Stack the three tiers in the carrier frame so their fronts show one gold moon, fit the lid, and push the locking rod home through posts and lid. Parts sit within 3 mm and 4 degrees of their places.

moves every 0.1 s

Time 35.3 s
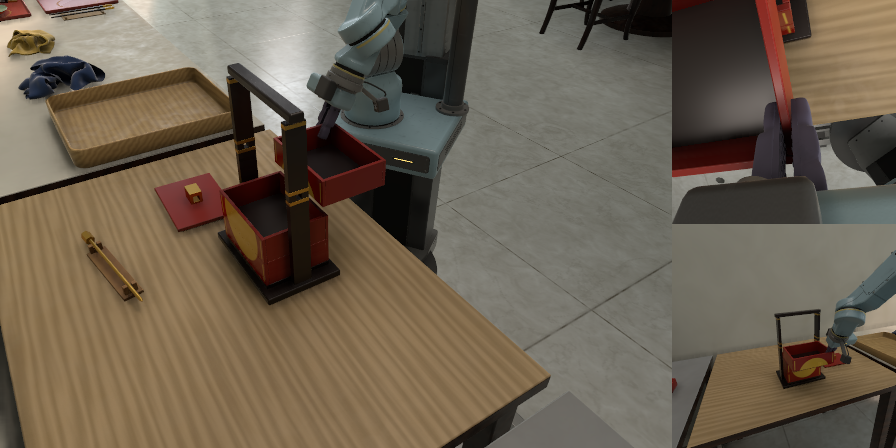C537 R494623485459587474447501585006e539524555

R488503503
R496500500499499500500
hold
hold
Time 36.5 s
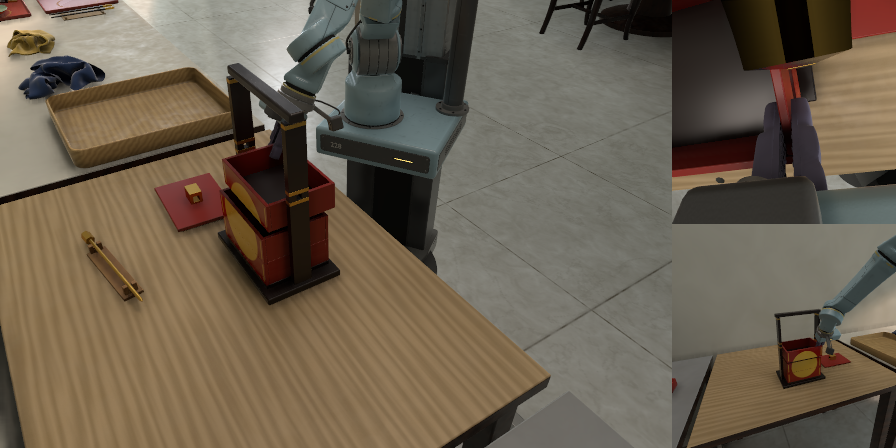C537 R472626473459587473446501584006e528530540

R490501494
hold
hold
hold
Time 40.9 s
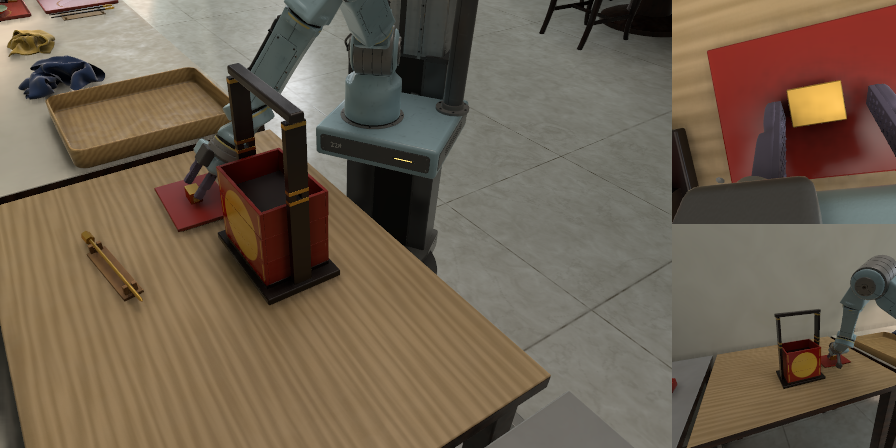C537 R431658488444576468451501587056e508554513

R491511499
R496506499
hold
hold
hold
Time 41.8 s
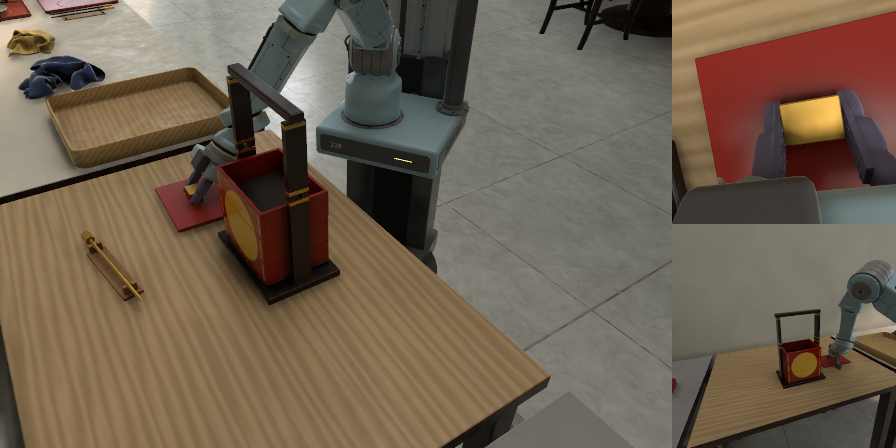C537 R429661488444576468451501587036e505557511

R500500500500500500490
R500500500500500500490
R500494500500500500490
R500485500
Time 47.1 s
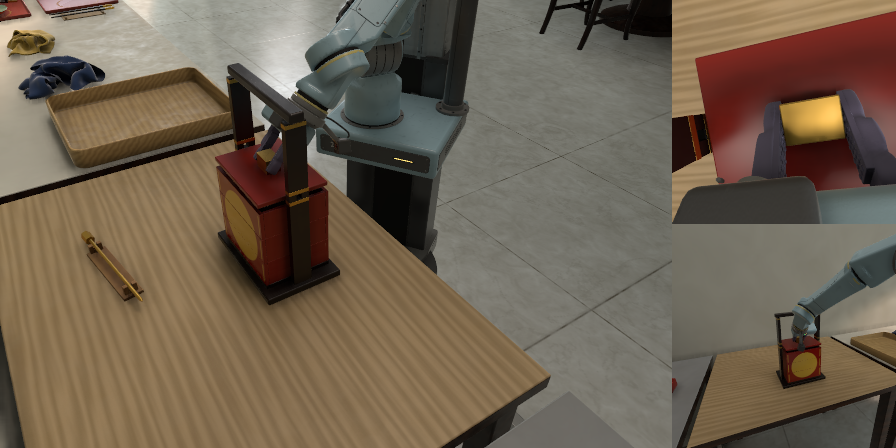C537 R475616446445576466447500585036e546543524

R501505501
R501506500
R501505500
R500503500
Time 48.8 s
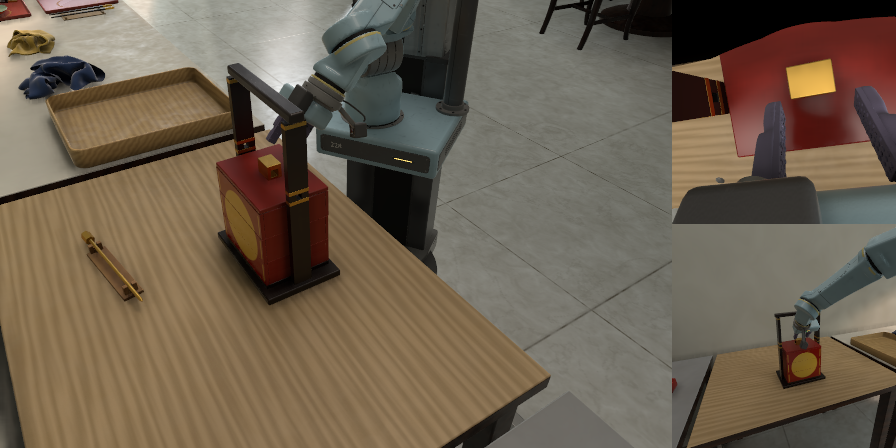C537 R482609450446576464446501584048e550539530

R509484520501496500500
R501488531502492501500
R494491542503488501500
R485494548504485501500
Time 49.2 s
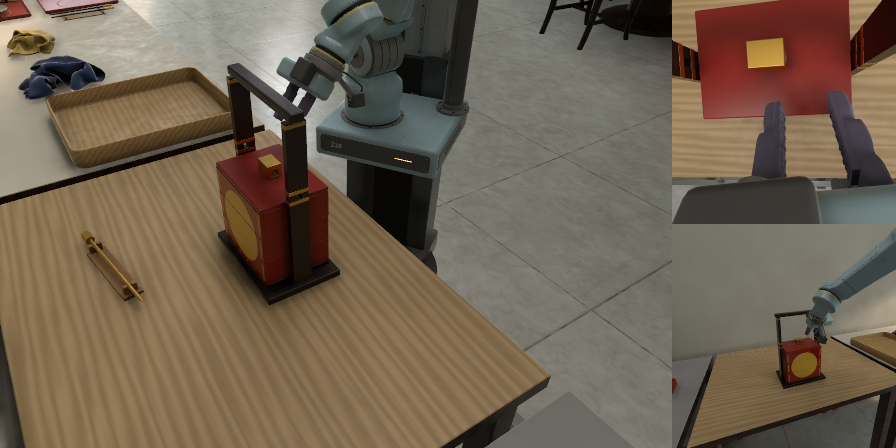C537 R482605465450577460435497576030e548530544

R478498546504484501500
R474501536504486501500
R475503526504488501500
R475504520503489501500e473494515
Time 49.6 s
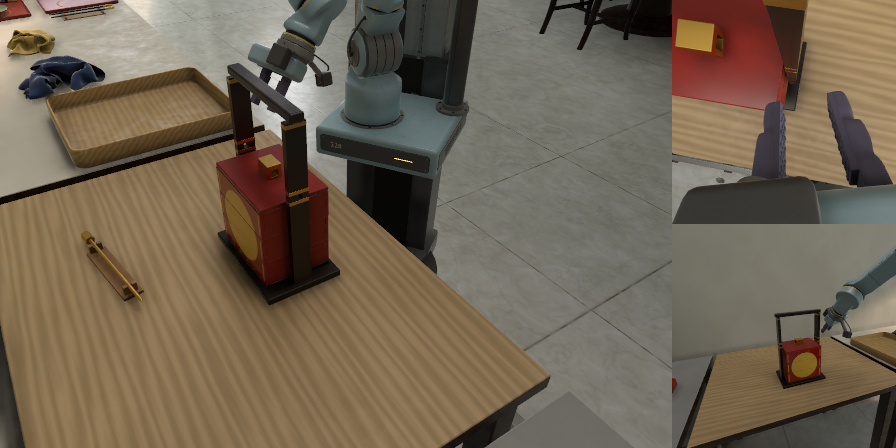C537 R471606480458579455420492560030e532522559

R477504515502490500500e478497510
R480504509502492500500
R481505506502493501500
R481505506502493501500
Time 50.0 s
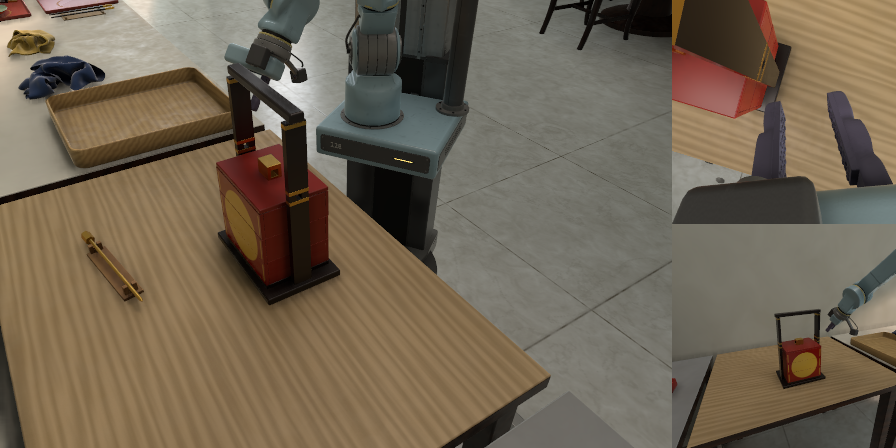C537 R462608484463579452414490550030e523521562

R480505507501492501500
R479506505501492501500e481502500
R478507503501491501500e481503496
R478508501502491502500
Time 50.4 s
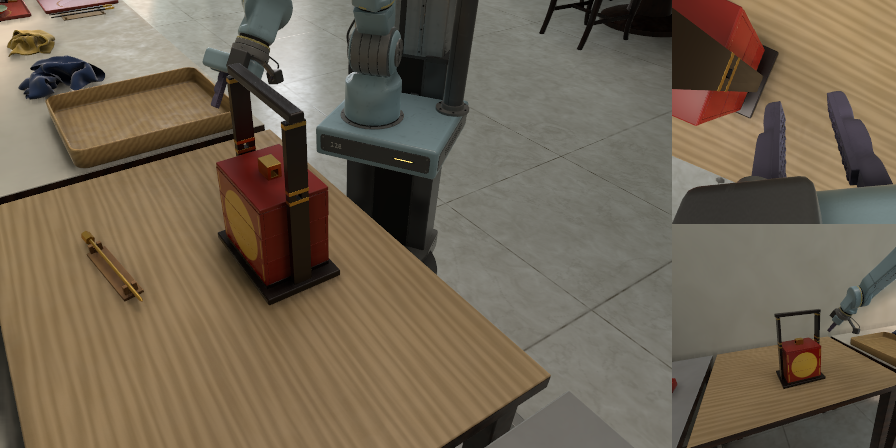C537 R453610486467580450409487539030e514522562

R477508502502491502500
R476509501501490502500e475506495
R470512499502488502500
R467514496502485503500
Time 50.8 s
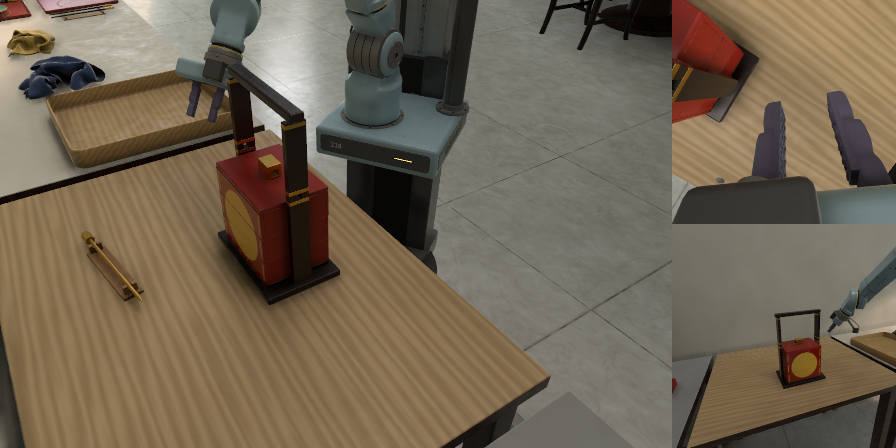C537 R442615486473581448404483523030e503524559

R463517495502484503500
R459519494502482504500
R458521490502481505500
R459522489502481505500
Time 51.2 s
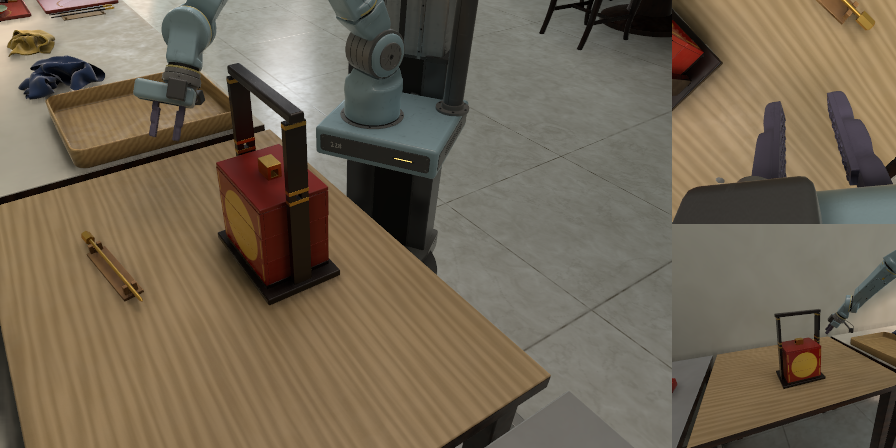C537 R424624483483581445403477496030e484533556

R461524488502482504500
R460525487501482505500
R461527486500482505500
R461528485500481505500
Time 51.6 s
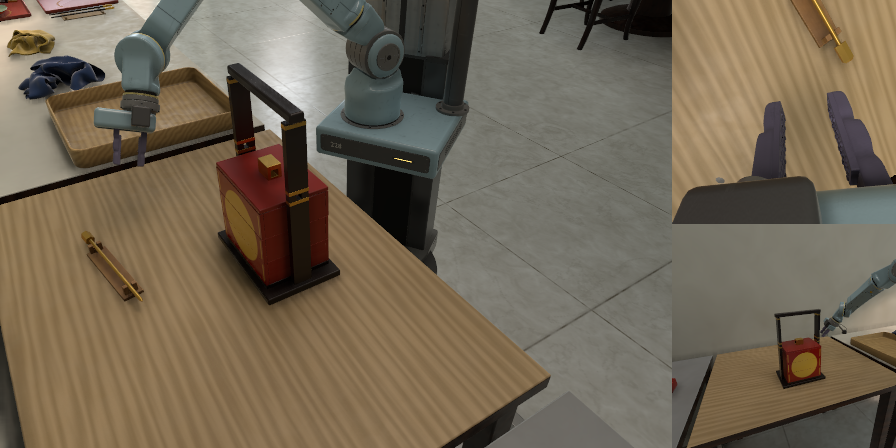C537 R409633478492582443408472472030e465548551

R462530484500482505500
R462533483500482505500e466552484
R465535482500483505500
R470535481499484505500
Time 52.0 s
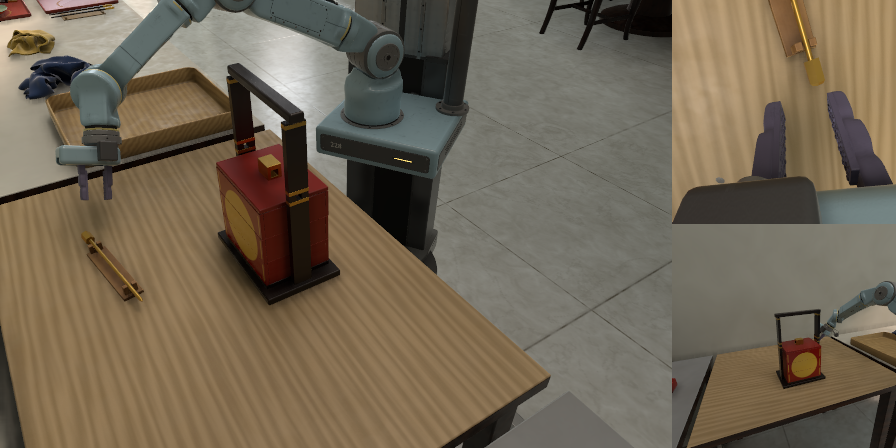C537 R391649469503582443423465446030e449570545

R479529484499488504500
R488522488499493502500
R496511493499496501500
hold
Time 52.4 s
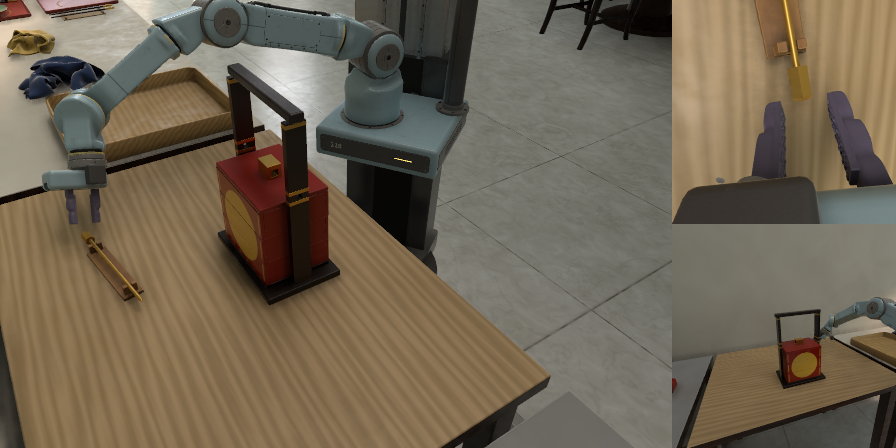C537 R386657465507581442431463439030e443587541

R500500500500500501500
hold
hold
R500507494501500500500
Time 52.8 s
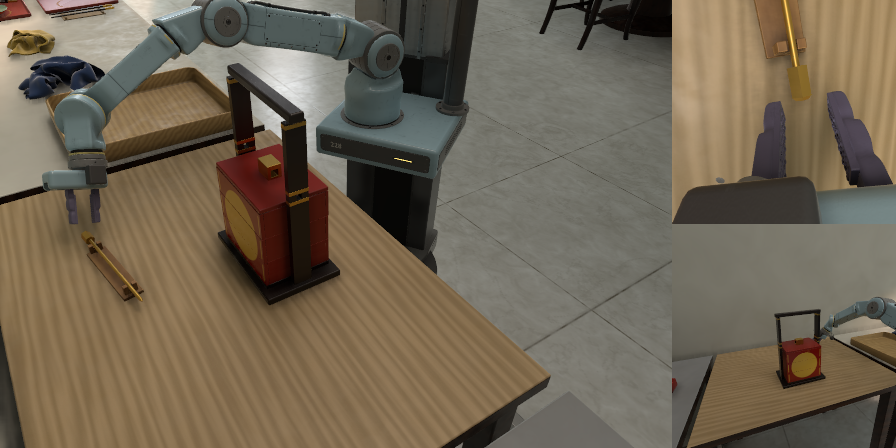C537 R386657465506582443431462439030e443586541

R500515488
R500518486
R500514489
R499507494
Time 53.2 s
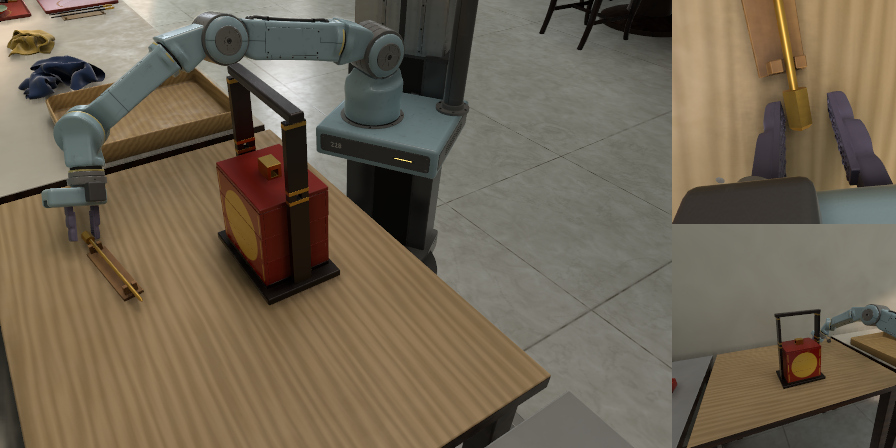C537 R386664460506582443431463438030e443594537

R500503497
hold
hold
R500499500500500500470
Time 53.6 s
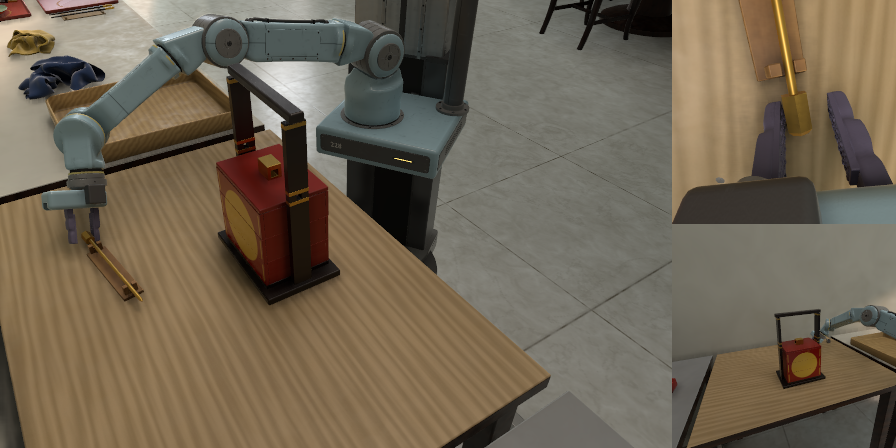C537 R386664459506582443431463438030e443595536

hold
hold
hold
R500501500
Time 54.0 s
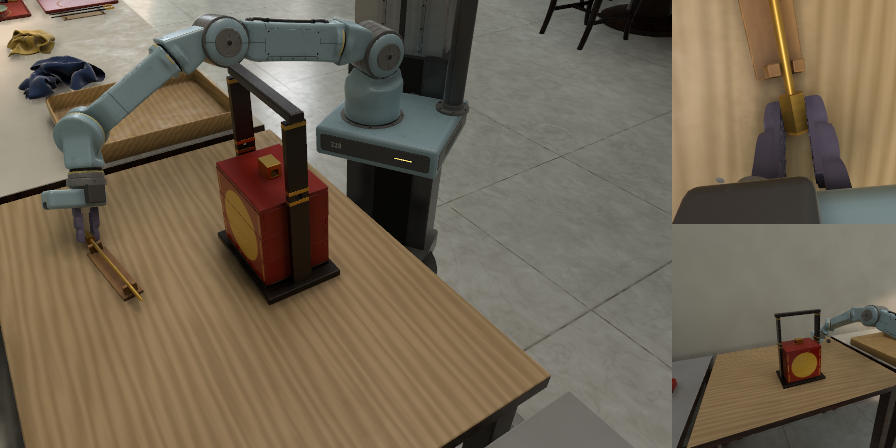C537 R386664459506582443431463438015e443595536

hold
R500499500
R500491500
R500482500
R500479500
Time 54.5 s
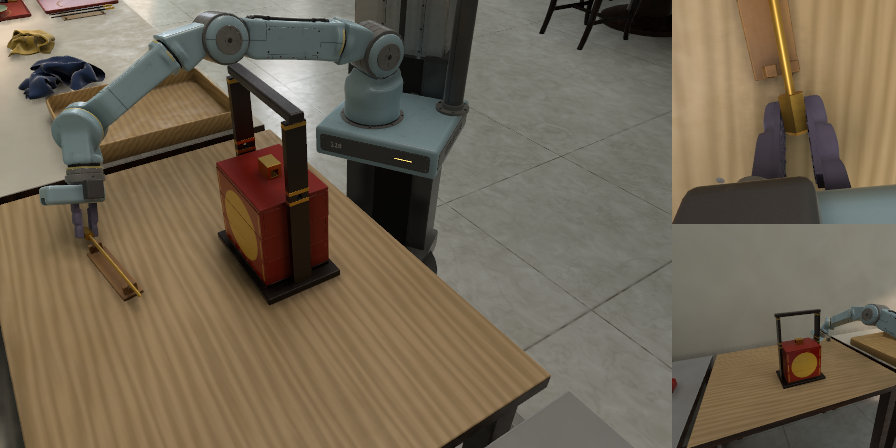C537 R386660459506582443431463438015e444593536

R500482500
R500489500
hold
hold
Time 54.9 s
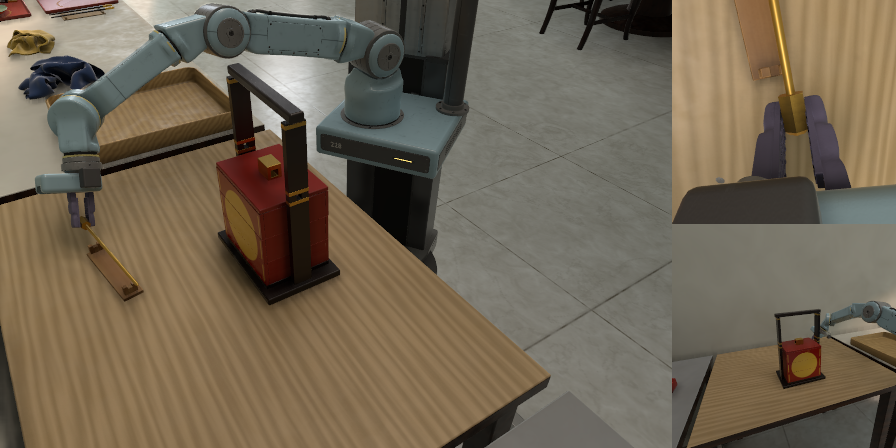C537 R386655459506582443431463438015e444590536

hold
R503492508501501499500
R506484517
R509477529502501498500
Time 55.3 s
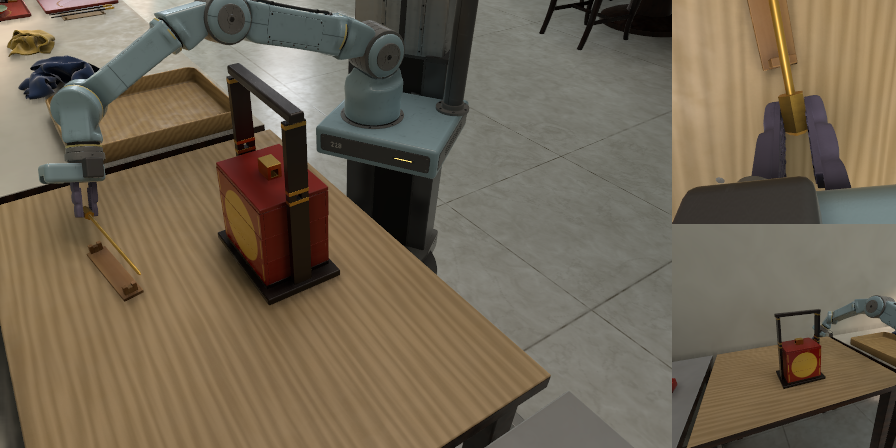C537 R388651464506583444430464438015e445584539

R512477537503502496500
R514477543503502495500
R516478546504502495500
R518481547505502494500e515462524
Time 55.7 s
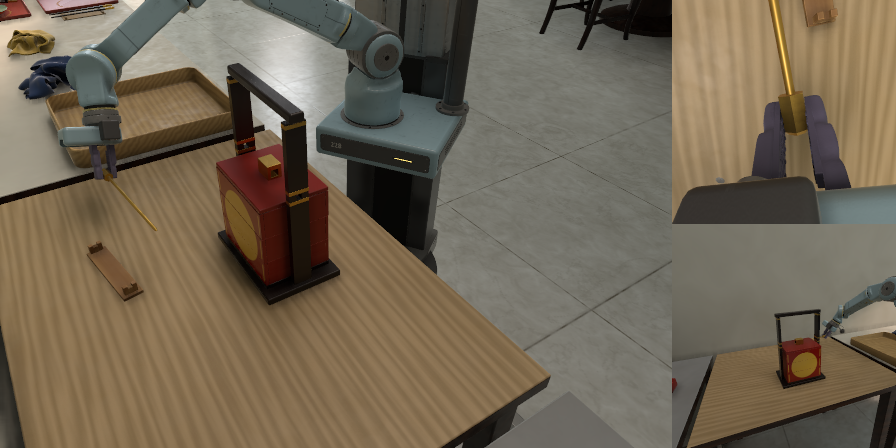C537 R394641483510585449425472439015e449566551

R521483545505503494500
R525484543504503494500
R528483543504503494500
R531482541504502493500
